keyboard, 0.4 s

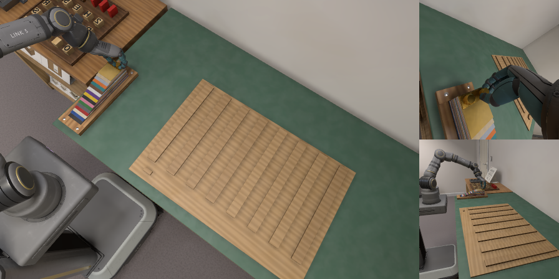R -280 757 543, 0 100 0, 100 0 -8, 7, tips 13 29 104, 19 50 105, 4 48 105. Base. Camera 1702, 4 94 34, 100 -4 0

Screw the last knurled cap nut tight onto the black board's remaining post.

> d1 e29 x7 index -1 -1 0
